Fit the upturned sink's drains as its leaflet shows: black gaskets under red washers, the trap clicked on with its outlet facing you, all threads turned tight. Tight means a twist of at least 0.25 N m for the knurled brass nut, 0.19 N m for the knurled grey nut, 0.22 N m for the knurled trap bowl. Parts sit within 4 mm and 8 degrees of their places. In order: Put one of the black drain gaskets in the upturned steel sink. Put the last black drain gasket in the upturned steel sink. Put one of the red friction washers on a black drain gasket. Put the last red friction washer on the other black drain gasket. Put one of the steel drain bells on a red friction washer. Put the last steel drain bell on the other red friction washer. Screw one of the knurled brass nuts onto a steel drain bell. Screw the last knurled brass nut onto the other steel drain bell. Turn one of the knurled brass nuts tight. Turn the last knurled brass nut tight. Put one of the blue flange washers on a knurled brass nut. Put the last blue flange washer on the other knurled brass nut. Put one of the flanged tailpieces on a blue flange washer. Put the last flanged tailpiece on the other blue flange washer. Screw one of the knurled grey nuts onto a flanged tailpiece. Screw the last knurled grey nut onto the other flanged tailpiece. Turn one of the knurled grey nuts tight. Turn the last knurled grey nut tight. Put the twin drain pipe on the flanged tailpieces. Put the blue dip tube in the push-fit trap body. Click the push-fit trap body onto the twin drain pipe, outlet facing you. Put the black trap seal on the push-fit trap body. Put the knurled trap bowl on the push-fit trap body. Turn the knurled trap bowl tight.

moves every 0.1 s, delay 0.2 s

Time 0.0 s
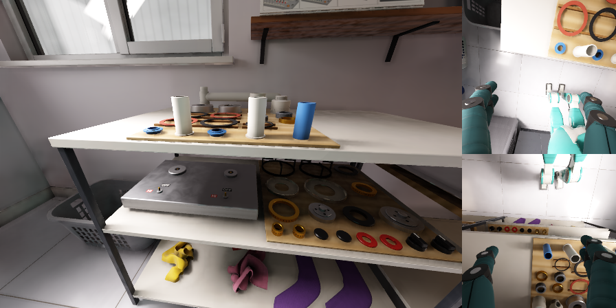C524 R546466307500600500400500500126t500425646i512574647m488574647e614422276 L433465322500600499600500499126t500575645i512426647m488426647e382424271 E500524

hold
R500498500 L500497500
R500492500e501504506 L500492499e498502504
R500484499501500500500e500502510 L500484499501500500500e498500506
R500478500e499496508 L500478500e499493505
R500473499e497492507 L500473499e501490505
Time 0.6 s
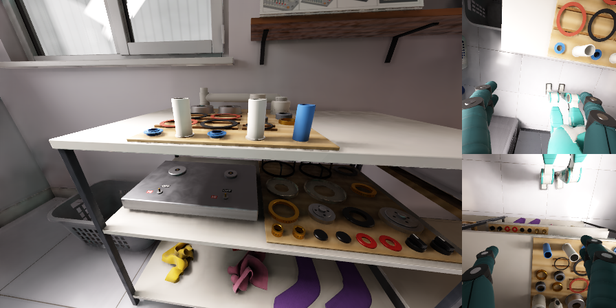C524 R546465306500600501400500500126t500425646i512574647m488574647e614425278 L433464321500600500600500499126t500575645i512426647m488426647e381427272 E500524

R500475499e497489504 L500475499e501488504
R500479500501500500500e498486501 L500479500500500500500e501486501
R500480500e498486500 L500479500e501484500
R500479499e498485500 L500479499501500500500e501484500
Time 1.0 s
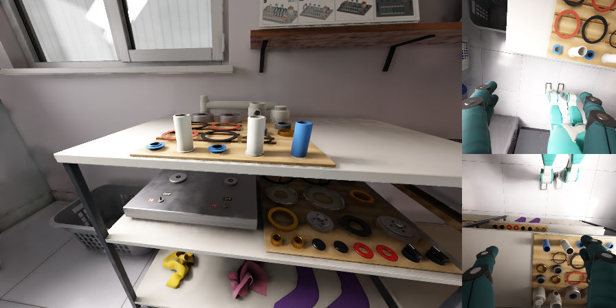C524 R546463305500600502400500500126t500425646i512574647m488574647e613430279 L433462320500600500600500499126t500575645i512426647m488426647e382431272 E500524

R500479499e498482498 L500479499e501482498
R500478499e498481497 L500478499e502480497
R500478499e497482496 L500478499e503479497
R500479500e497483496 L500479500e503480496
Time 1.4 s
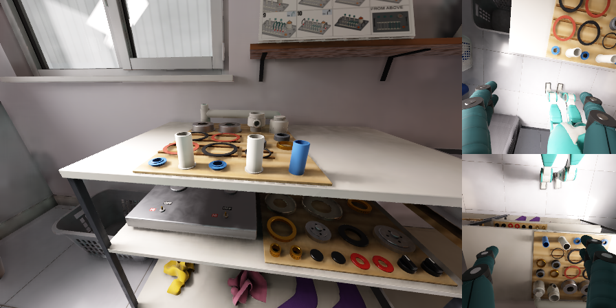C524 R546465303500600502400500500126t500425646i512574647m488574647e612434277 L433463318500600502600500499126t500575645i512426647m488426647e382435270 E500524

R500482500e497485495 L500482500e504483497
R500484500e496487495 L500484501e505485497
R500488502e495490494 L500489502499500500500e506487497
R500495503499500500500e495495495 L500496502498500500500e506492498
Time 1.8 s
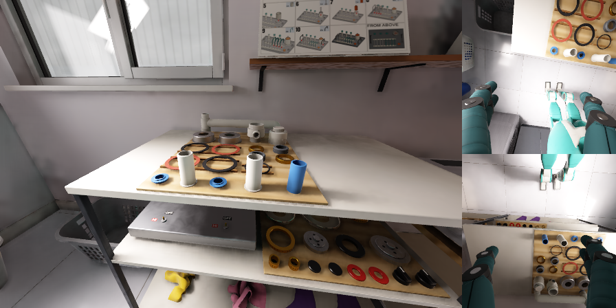C524 R546467301500600502400500500126t500425646i512574647m488574647e611438274 L433466317500600502600500499126t500575645i512426647m488426647e384438267 E500524

R500503503498500500500e496504500 L500504503e503501501
Re498508504 Le501506504
L500501501500500500500
R500496499
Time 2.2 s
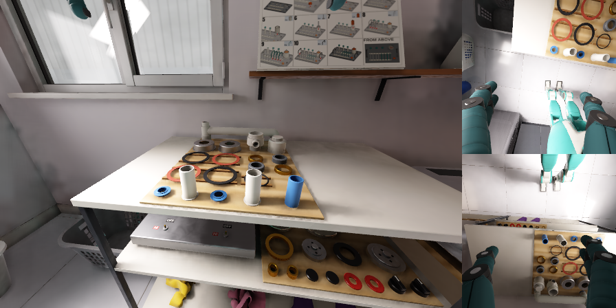C524 R546475302500600500400500500126t500425646i512574647m488574647e609446272 L433474318500600499600500499126t500575645i512426647m488426647e386444267 E500524

hold
E503499
E520492
E550481
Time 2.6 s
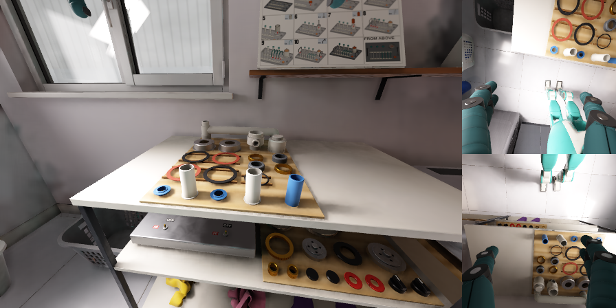C524 R546474302500600500400500500126t500425646i512574647m488574647e609445272 L433473318500600499600500499126t500575645i512426647m488426647e386444267 E501523

E584468
E611457
E623452
E619454
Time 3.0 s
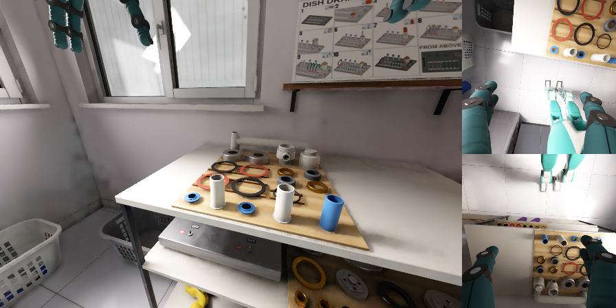C517 R566477285500600500404500530126t500425646i512574647m488574647e617448238 L462476333500600499595500470126t500575645i512426647m488426647e402446298 E517517

E598462
E564476
hold
hold
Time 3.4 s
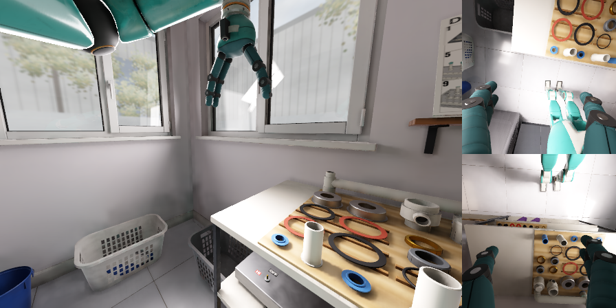C508 R583480253500600501425500566126t500425646i512574647m488574647e611451190 L508479340500600499575500434126t500575645i512426647m488426647e440450332 E542508

hold
hold
hold
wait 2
E490500
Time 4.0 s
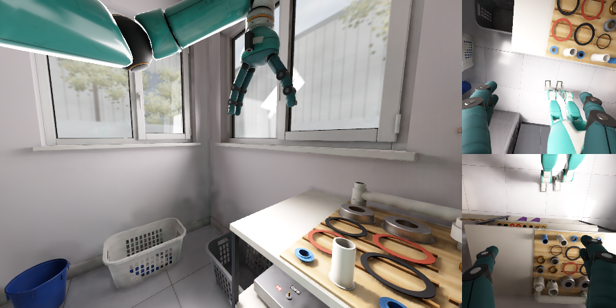C506 R585480247500600501430500571126t500425646i512574647m488574647e607452182 L516479339500600500570500428126t500575645i512426647m488426647e447450337 E546506

E469500
E440501
E409502
E382503
E360503
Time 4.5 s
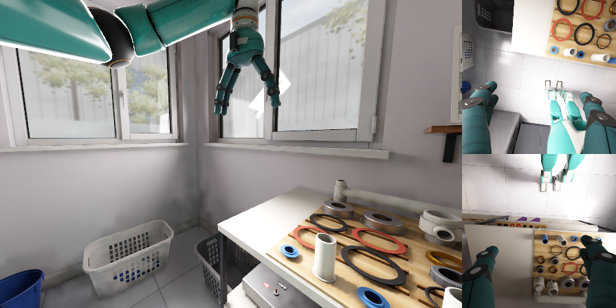C507 R581480260500600501420500560126t500425646i512574647m488574647e613451199 L499479340500600500580500440126t500575645i512426647m488426647e431450327 E537506

E346503
E339504
E341504
E351503
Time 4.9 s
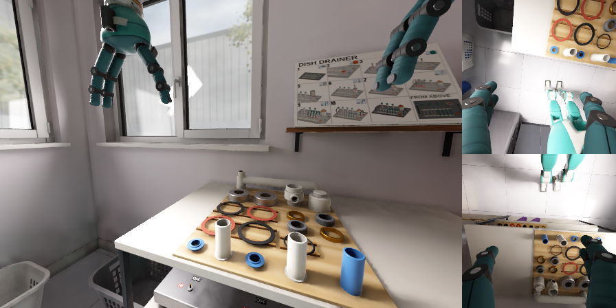C507 R555480295500600501401500512126t500425646i512574647m488574647e613451258 L444479324500600499599500487126t500575645i512426647m488426647e392450280 E507507

E369503
E394502
E425502
E457501
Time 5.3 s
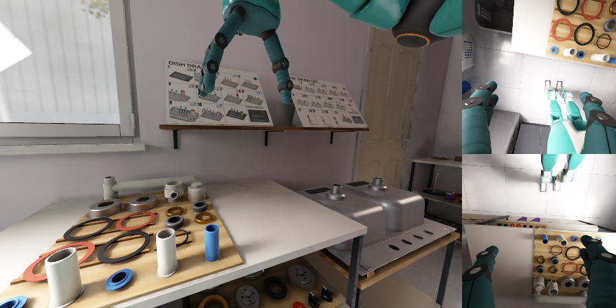C508 R502480314499600500414500449126t500425646i512574647m488574647e571451321 L397479269500600500586500551126t500575645i512426647m488426647e383449202 E469508

hold
hold
hold
hold
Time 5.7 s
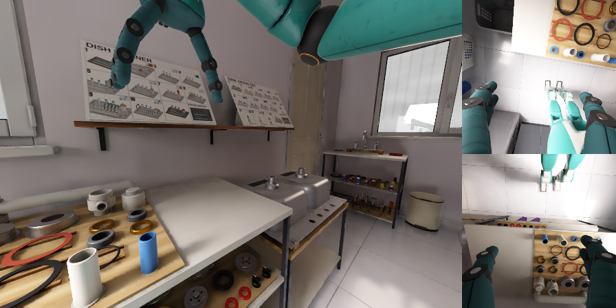C508 R480480312499600500430500428126t500425646i512574647m488574647e545451336 L390479241500600500570500571126t500575645i512426647m488426647e394449173 E455508

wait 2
E503501
E520510
E550524
E585541
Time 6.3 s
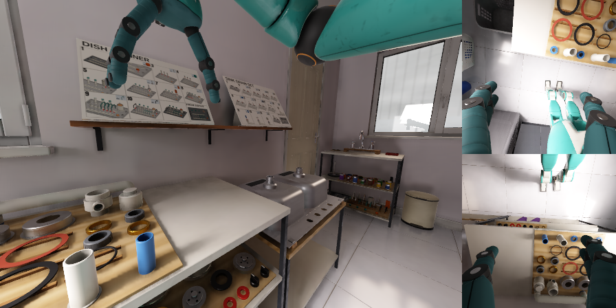C509 R482479312499600500429500429126t500425646i512574647m488574647e547451336 L390478243500600500571500570126t500575645i512426647m488426647e393449174 E455509

E612553
E625560
E620557
E599547
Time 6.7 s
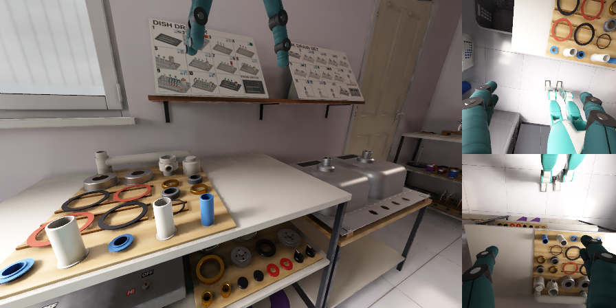C519 R511476314499600500409500458126t500425646i512574647m488574647e581447314 L402475280500600500591500542126t500575645i512426647m488426647e381445214 E475518

E564530
hold
hold
hold
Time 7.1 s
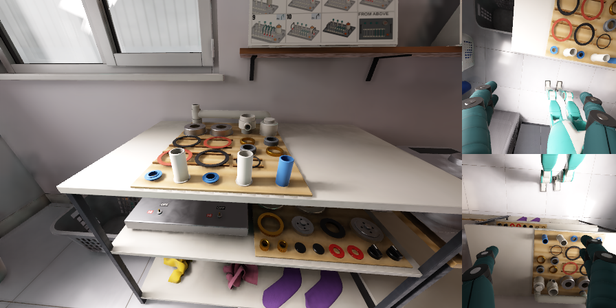C530 R544472304500600501400500497126t500425646i512574647m488574647e608443276 L430471316500600500600500503126t500575645i512426647m488426647e385442264 E499529

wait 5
R499501501
R498503503501498501500
R496505504502497503500
R495506506502496504500e503500497
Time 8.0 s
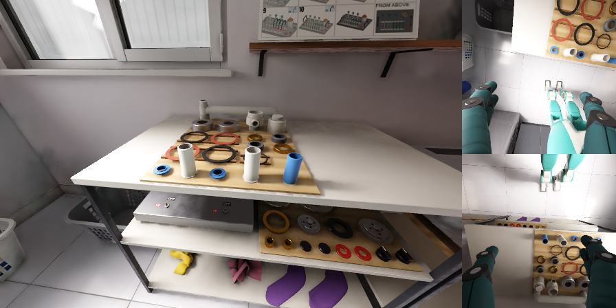C530 R546472303500600501400500499126t500425646i512574647m488574647e609443274 L432471318500600500600500500126t500575645i512426647m488426647e386441267 E500530

R494506507503495504500e503499497
R493507508504494505500e504500497
R492511510504493506500e505503497
R491510512506492506500e505503497
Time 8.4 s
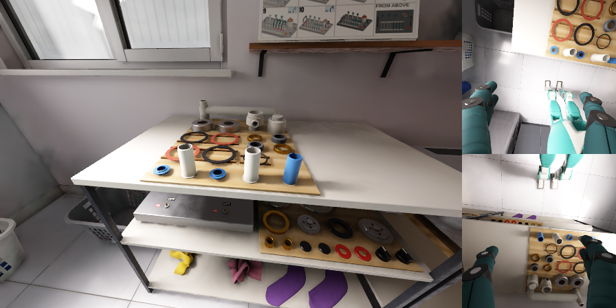C530 R543475306493600504401494492126t500425646i512574647m488574647e610444273 L432471318500600500600500500126t500575645i512426647m488426647e386442267 E500530

R490510513507491507500e505503496
R489512514508490507500e506504496
R489511515509489508500e507503495
R489513516510488508500e507505495
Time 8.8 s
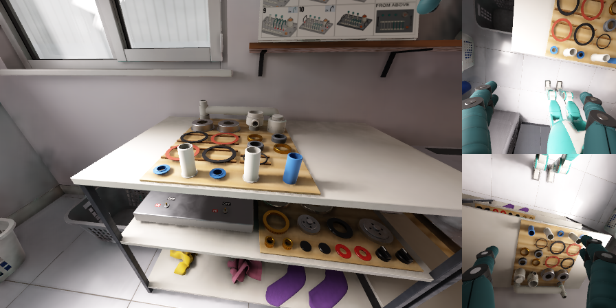C530 R539479311484598510403487481126t500425646i512574647m488574647e612445272 L432471318500600499600500500126t500575645i512426647m488426647e386441267 E500530

R489511517512487508500e507504494
R488510517514486508500e508503493
R488512517515485507500e509505493
R489509517517484507500e509505492
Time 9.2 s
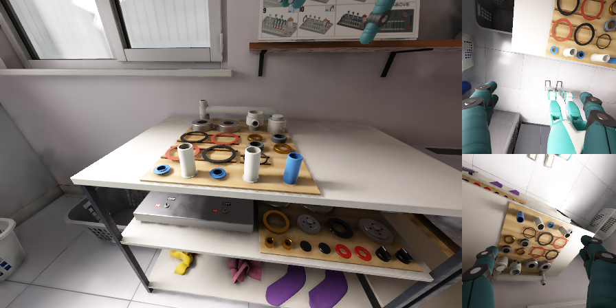C530 R533484319468592523412480458126t500425646i512574647m488574647e615447269 L432471318500600500600500500126t500575645i512426647m488426647e386441267 E500530

R490506517519483507500e509504491
R490507515520483506500e510505491
R491505514522483505500e509505491
R491502513524483505500e510505490
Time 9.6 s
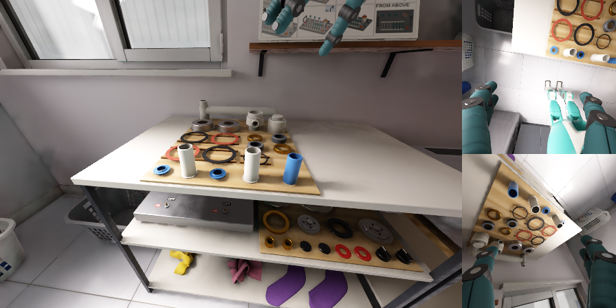C530 R528488327452580536427487433126t500425646i512574647m488574647e619449266 L432471318500600500600500500126t500575645i512426647m488426647e386441267 E500530

R492498511525483505500e509504490
R492495510527484505500e509505491
R492487509530485506500e507503491
R491481506531486506500e507503492
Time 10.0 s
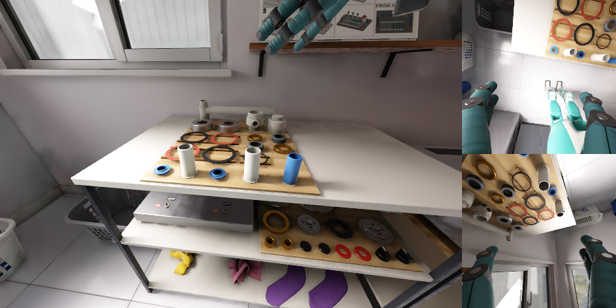C530 R523488333437561547447510416126t500425646i512574647m488574647e623451262 L432471318500600500600500500126t500575645i512426647m488426647e386441267 E500530

R490470503533487507500e505501493
R486463498533486508500e503502496
R484453492534485509500e502500497
R483451484532483510500e500500500
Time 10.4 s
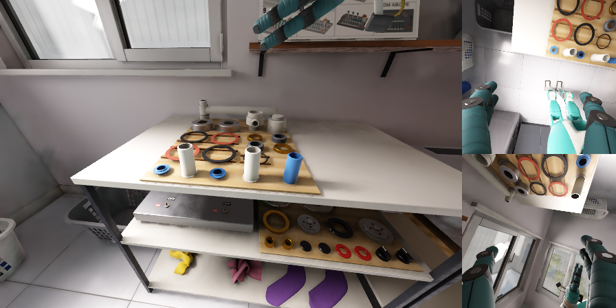C530 R519477335421529554462546420126t500425646i512574647m488574647e625451259 L432471318500600499600500500126t500575645i512426647m488426647e386441267 E500530

R482454475529481509500
R481459466526479506500e497499503
R484468462523478504500e497499504
R487478459521477500500e497499504
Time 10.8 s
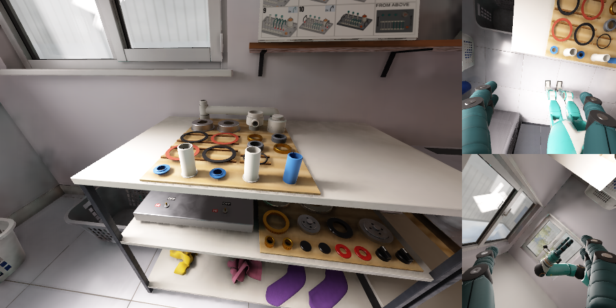C530 R511455326407496537473575440126t500425646i512574647m488574647e625451259 L432471318500600500600500500126t500575645i512426647m488426647e386441267 E500530

R490489458519476497500e496499505
R493498458517476493500e495497505
R497509460515477489500e496498505
R501517464514479486500e496498505
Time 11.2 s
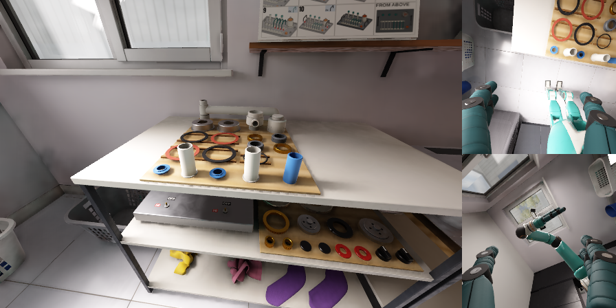C530 R506447309401490506489589457126t500425646i512574647m488574647e624450260 L432471318500600500600500500126t500575645i512426647m488426647e386441267 E500530

R506524469513480484500e496498504
R511528475513482481500e496497504
R516532482512485478500e496497504
R519535489511488477500e496498504
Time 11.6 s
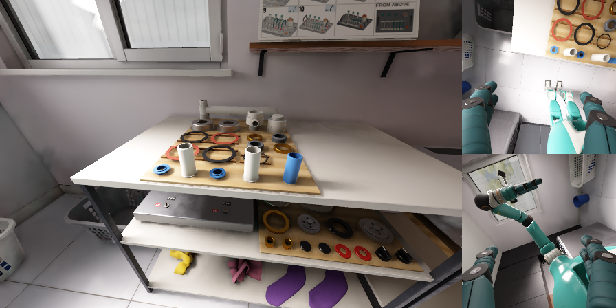C530 R506455293404512474518596478126t500425646i512574647m488574647e622449262 L432471318500600500600500500126t500575645i512426647m488426647e386441267 E500530

R523532496511490476500e496496503
R526532502510493475500e496497504
R528530507509496475500e496498504
R529526512509498476500e496497504
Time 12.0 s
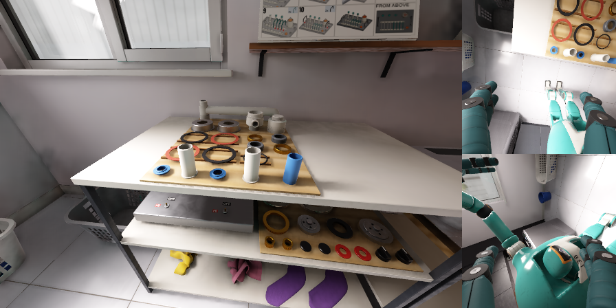C530 R517472287424553462556583503126t500425646i512574647m488574647e620448264 L432471318500600500600500500126t500575645i512426647m488426647e386442267 E500530

R530521515510500477500e496496503
R531520516509501477500e497498503
R530514518509503478500e496497503
R529511519508505480500e497498503
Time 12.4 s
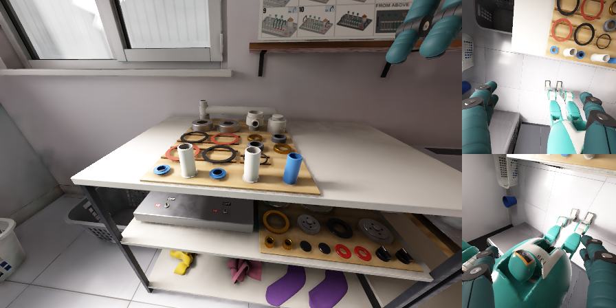C530 R530483293448580470581557514126t500425646i512574647m488574647e619447265 L432471318500600499600500500126t500575645i512426647m488426647e386441267 E500530

R528507518508505482500e498498502
R527504517507506483500e498498502 L500500500
R525501516507506485500e497498502
R522501514506506486500e498499502
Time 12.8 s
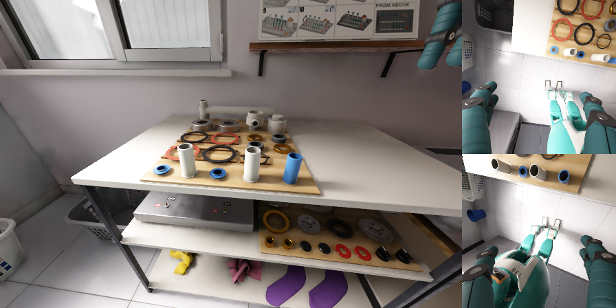C530 R542488300470594482594533513126t500425646i512574647m488574647e619446266 L432471318500600499600500500126t500575645i512426647m488426647e386441267 E500530

R519499513506505488500e497497502
R517498511505505490500e498500502
R514497509505505492500
R511499507504504494500
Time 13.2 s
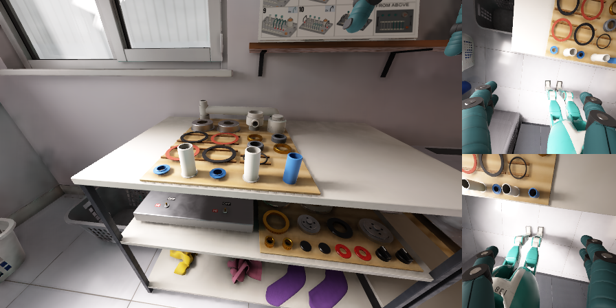C530 R553488307489599493599512506126t500425646i512574647m488574647e618446267 L432471318500600499600500500126t500575645i512426647m488426647e386441267 E500530

R508498505503503495500
R505499503
R503500502500500498500
R502500501500500499500
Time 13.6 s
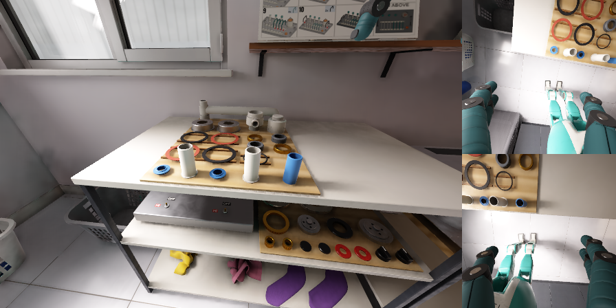C530 R558487311498600500600502500126t500425646i512574647m488574647e617445267 L432471318500600500600500500126t500575645i512426647m488426647e386441267 E500530

hold
hold
R490508500500505500500t500503500i500497500m500497500 L504508504500504500500t500497500i500503500m500503500e502499502
R480518502500510500500t500505500i500495500m500495500 L509516508500509500500t500495500i500505500m500505500e504497503
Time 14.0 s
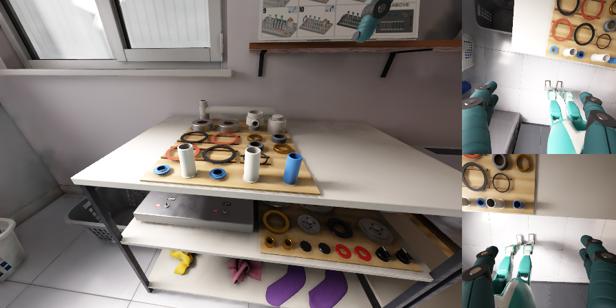C530 R559487311500600500600500500126t500425646i512574647m488574647e617445267 L432471318500600500600500500126t500575645i512426647m488426647e386441267 E500530

R472528504500514500500 L513525513500513500500t500495500i500505500m500505500e507499507
R466532505500517500500t500503501i500498501m500498501 L516530517500516500500t500497501i500502501m500502501e510503511
R463536504500519500500t500515504i500489503m500489503 L518535518500517500500t500485504i500511503m500511503
R463535504501519500500t500503501i500497501m500497501 L519534518501518500500t500497501i500503501m500503501
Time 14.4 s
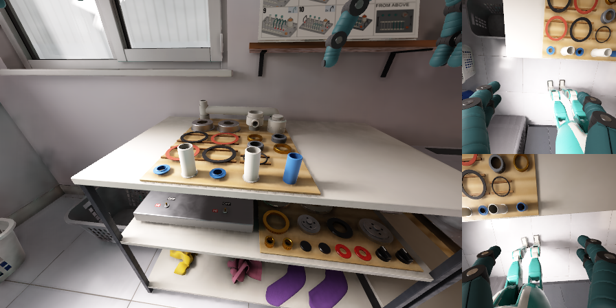C530 R549496312500600500599500484122t500430646i512569647m488569647e613447271 L436479322500600499599500485122t500570646i512431647m488431647e388441268 E500530

R463535504501519500500t500513502i500489502m500489502 L518535518501518500500t500488502i500511502m500511502
R463535504500519500500t500493497i500504498m500504498 L518535518501518500500t500480502i500516502m500516502
R463535504500519500500t500503500i500498500m500498500 L519535518500518500500t500501499i500499499m500499499
R463535505501519500500t500492498i500507498m500507498 L519535518500519500500t500513496i500490497m500490497
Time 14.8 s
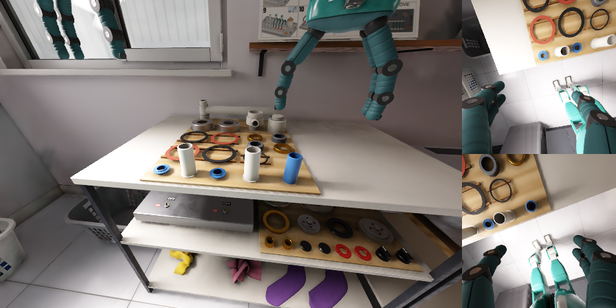C530 R531513314501600499588499453104t500440648i512561649m488561649e599456283 L446496331500600500590500456096t500556649i512442650m488442650e395448277 E500530

R463535505501519500500t500495498 L519535518501519500500
R463535504500519500500 L518535518501518500500
R463536504500519500500i500502499m500502499 L518535517501518500500t500503499
R463536504501519501500 L518535517501518500500
